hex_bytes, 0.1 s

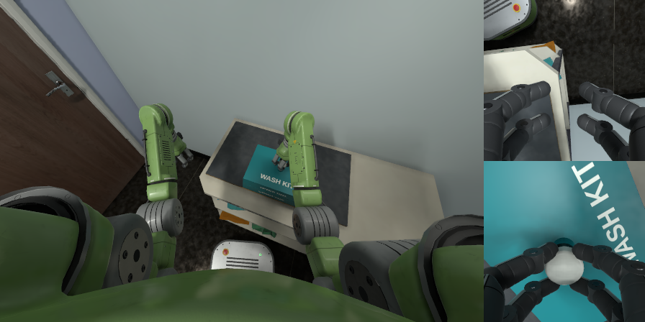R 187 637 378, 0 100 0, -78 0 -63, 12, tips 20 -13 144, 18 15 145, -18 12 145, -18 -13 145. L -266 612 383, 1 100 0, -87 1 50, 27, tips 19 21 146, 18 -22 147, -18 -22 147, -18 22 146. Base. Camera 813, 0 85 52, 100 0 0

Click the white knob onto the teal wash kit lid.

8018007F8800800800FFC800800800800800800800800800800800800800800800800800800C91800800800800800800800800800800800800800800800
